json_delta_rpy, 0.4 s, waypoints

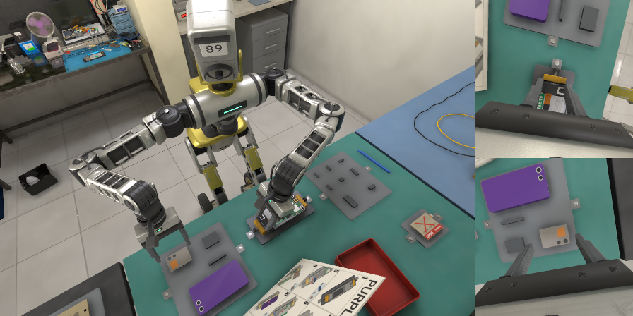R 433 -375 71, 33 2 -95, 6 -100 0, 82. L 482 -96 54, 1 -36 -93, -100 -4 0, 41. Base. Camera 766 -285 763, -59 25 -76, 47 88 -7

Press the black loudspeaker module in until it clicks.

{"right": {"position": {"x": 0.0, "y": 0.1, "z": 0.0}}, "left": {"position": {"x": -0.1, "y": -0.1, "z": -14.5}, "rotation": {"roll": -0.1, "pitch": 0.0, "yaw": 0.0}}, "base": {"forward": 0.1, "left": 0.0, "turn_left": 0.0}}
